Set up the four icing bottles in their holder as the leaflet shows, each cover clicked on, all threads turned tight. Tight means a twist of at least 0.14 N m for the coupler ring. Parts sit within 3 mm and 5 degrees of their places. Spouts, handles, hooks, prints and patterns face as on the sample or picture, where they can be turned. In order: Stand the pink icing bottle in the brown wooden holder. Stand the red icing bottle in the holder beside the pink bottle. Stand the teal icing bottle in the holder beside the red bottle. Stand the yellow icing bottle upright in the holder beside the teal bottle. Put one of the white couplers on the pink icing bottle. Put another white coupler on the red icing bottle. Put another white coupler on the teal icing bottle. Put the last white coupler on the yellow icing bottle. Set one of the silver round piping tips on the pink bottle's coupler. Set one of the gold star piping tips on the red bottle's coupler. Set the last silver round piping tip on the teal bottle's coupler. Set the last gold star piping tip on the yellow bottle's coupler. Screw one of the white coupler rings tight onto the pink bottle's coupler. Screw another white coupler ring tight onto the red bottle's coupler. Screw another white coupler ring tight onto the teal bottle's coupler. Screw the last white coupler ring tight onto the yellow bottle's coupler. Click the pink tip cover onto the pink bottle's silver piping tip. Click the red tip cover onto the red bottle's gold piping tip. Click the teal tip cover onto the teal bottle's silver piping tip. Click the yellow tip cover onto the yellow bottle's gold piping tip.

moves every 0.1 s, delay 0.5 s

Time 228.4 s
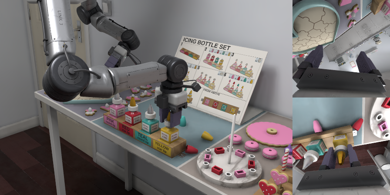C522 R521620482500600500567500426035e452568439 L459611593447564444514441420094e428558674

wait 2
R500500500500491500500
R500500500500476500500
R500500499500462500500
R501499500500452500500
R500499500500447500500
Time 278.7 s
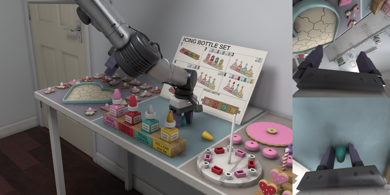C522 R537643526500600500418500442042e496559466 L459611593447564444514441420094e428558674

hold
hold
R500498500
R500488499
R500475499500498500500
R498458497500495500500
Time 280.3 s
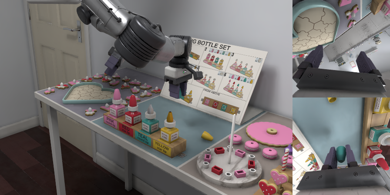C522 R526608516500600500433500426026e495543440 L459611593447564444514441420094e428558674

R493501493
hold
hold
hold
hold
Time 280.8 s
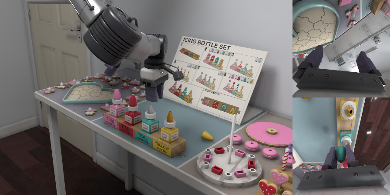C522 R508607499500600500445500416026e483538425 L459611593447564444514441420094e428558674

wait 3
R499506500
R499512500
R500515499
R502513499
R501508501
R499503503
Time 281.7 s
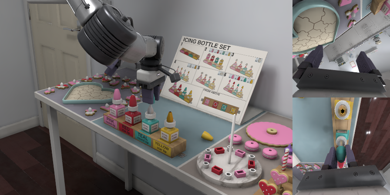C522 R506607497500600500446500416026e481537423 L459611593447564444514441420094e428558674

R498501502
R498500500
R499500498
R500500497
R501500498
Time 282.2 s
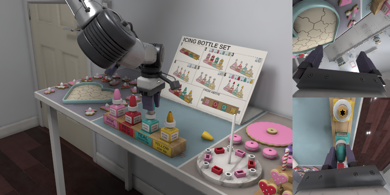C522 R506614497500600500446500416026e481540425 L459611593447564444514441420094e428558674

R502500500
hold
R500501501
R499503501
R499504501
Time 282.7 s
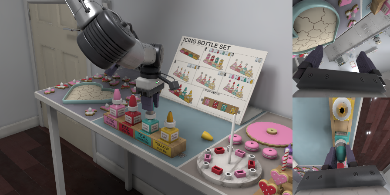C522 R505614497500600500446500416026e480540424 L459611593447564444514441420094e428558674

hold
R499503500
hold
hold
R500501500
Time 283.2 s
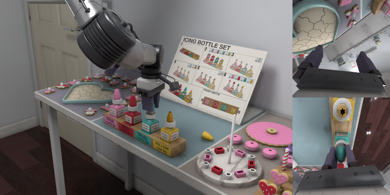C522 R506614497500600500446500416026e480540425 L459611593447564444514441420094e428558674

R501498500
hold
R500499501
R498500501
hold
R499500499
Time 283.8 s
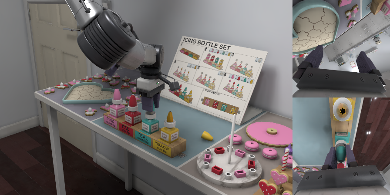C522 R506614497500600500446500416026e480540425 L459611593447564444514441420094e428558674

R500500498
R501500498
R502500499
R501500501
hold
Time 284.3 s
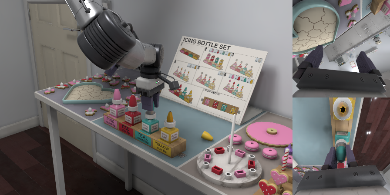C522 R505614498500600500446500416026e480540425 L459611593447564444514441420094e428558674

R499503501
R499505500
hold
R500501500
hold
